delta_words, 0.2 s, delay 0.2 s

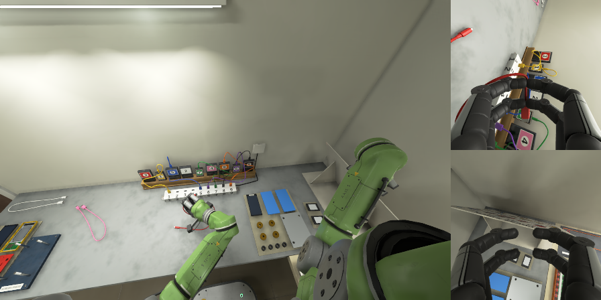R 535 469 327, 59 77 26, 40 0 -92, 20, tips 19 -18 131, 18 18 130, -18 18 130, -18 -18 131. L -183 668 339, -74 37 56, -30 -93 22, 0, tips 18 6 131, 18 -6 131, -18 -7 131, -18 8 131. Base. Camera 800, 0 69 72, 100 0 0

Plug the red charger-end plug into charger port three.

R right 0 open 1t500500501i500500500m500500500r500499500 L left 15 up 1 away 26 tipaway 3 cw 17 tipleft 23 open 1t500476478i500535465m500534466r500466466 B500500500
